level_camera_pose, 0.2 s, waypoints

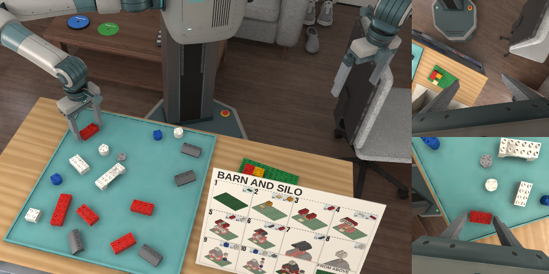R -337 1032 822, 0 100 0, -66 0 -75, 78. L 483 776 817, 0 100 0, 92 0 40, 128. Base. Camera 1064, 5 79 61, 100 -6 0
R416758456500600500434500425078 L621694454500600500592500540128 B500500500

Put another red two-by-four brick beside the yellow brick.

R416759456500600500434500425078
